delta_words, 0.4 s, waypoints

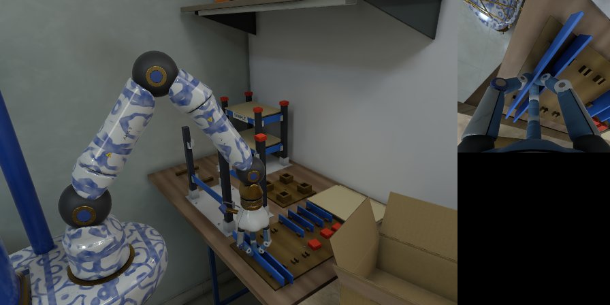R 29 620 732, 0 100 0, 84 0 54, 1, tips 0 -11 146, 5 4 146, -7 5 145. Base. Camera 649, -3 40 92, 100 7 0

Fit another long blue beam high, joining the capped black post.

R right 24 up 139 away 53 close 1t500513494i485490489m513491491
